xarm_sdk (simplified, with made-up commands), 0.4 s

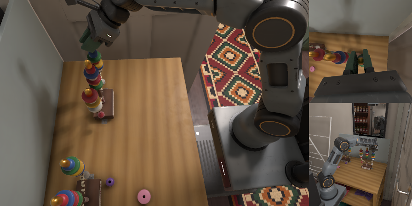R 611 -236 269, 68 18 -71, 25 -97 0, 17. Base. Camera 478 187 716, -9 -43 -90, -99 9 6
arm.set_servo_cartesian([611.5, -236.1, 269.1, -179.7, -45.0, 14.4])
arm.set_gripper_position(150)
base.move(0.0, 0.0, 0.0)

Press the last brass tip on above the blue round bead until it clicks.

arm.set_servo_cartesian([612.1, -235.8, 260.0, -179.7, -45.0, 14.4])
arm.set_gripper_position(0)
